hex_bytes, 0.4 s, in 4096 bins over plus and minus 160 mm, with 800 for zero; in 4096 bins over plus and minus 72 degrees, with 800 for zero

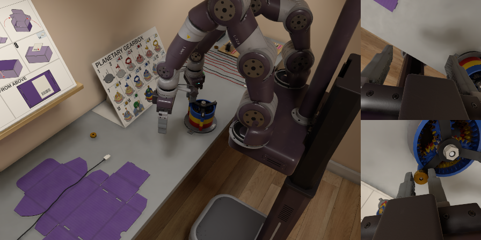R 109 835 1068, 1 100 1, 34 1 -94, 26. L 2 750 818, 0 100 0, 15 0 99, 94. Base. Camera 948, 5 67 74, 100 -7 0

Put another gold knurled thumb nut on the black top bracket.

8047F77F17FD7F97FBA42804803802800800800000800800800
